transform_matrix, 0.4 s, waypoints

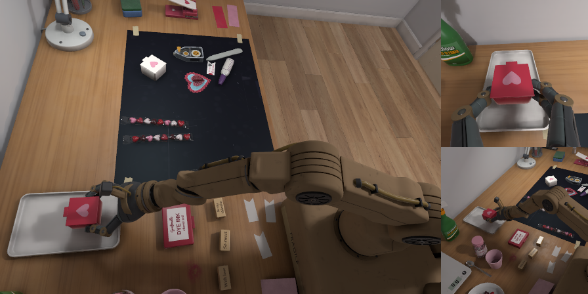R 621 -91 59, 86 0 -51, 0 -100 0, 51, tips 0 -36 122, 10 29 123, -10 29 123. Camera 470 66 625, -20 -46 -87, -98 11 17
matrix: 0.515 -0.003 0.857 0.621 0.001 -1.000 -0.004 -0.091 0.857 0.003 -0.515 0.059; gripper: 0.051; thumb: 0.000 -0.036 0.122; index: 0.010 0.029 0.123; middle: -0.010 0.029 0.123

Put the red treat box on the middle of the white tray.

matrix: 0.508 -0.012 0.861 0.654 0.000 -1.000 -0.014 -0.089 0.861 0.007 -0.508 0.041; gripper: 0.036; thumb: 0.000 -0.021 0.120; index: 0.010 0.018 0.121; middle: -0.010 0.018 0.121
